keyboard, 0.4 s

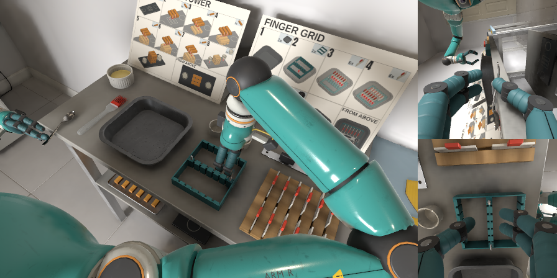R 72 481 324, -1 100 1, -51 0 -86, 33, tips 0 -26 146, 12 24 147, -12 24 147. L -480 583 472, 92 -1 -39, 8 98 17, 14, tips 0 16 145, 12 -15 147, -12 -15 147. Camera 594, 3 78 63, 100 -4 0

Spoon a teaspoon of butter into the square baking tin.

L> f7 w1
